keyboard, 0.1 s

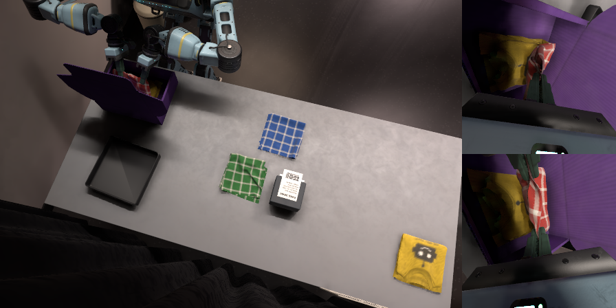R -525 1220 750, -2 75 -66, -18 -66 -73, 3. L -426 1217 717, -40 73 -55, -18 -65 -74, 3. Base. Camera 2142, -4 95 30, 100 4 0

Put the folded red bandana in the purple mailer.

R> d1 f8 w5 i2 l1 x3 L> d1 f7 w5 i2 l1 z2
